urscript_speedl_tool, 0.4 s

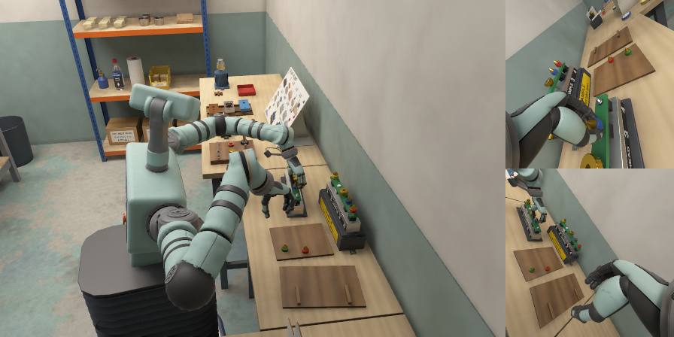R 54 667 802, 0 100 0, 90 0 44, 42, tips 13 12 105, 18 66 105, 3 67 105. L 154 906 1246, 0 100 0, -62 0 78, 15, tips 13 -26 105, 18 -54 106, 3 -53 104. Base. Camera 1002, -1 55 83, 100 1 0

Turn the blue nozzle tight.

speedl(in_tool([0.000, 0.000, 0.000, 0.00, 0.00, 0.00]), a=5) # right
rq_move(121) # right
set_thumb([0.000, 0.000, 0.000]) # right
set_index([0.000, 0.000, 0.000]) # right
set_middle([0.000, 0.000, 0.000]) # right
speedl(in_tool([0.000, -0.004, -0.002, -0.01, 0.01, 1.96]), a=5) # left
rq_move(255) # left
set_thumb([0.000, 0.000, 0.000]) # left
set_index([0.000, 0.000, 0.000]) # left
set_middle([0.000, 0.000, 0.000]) # left
set_base([0.000, 0.000, 0.000])
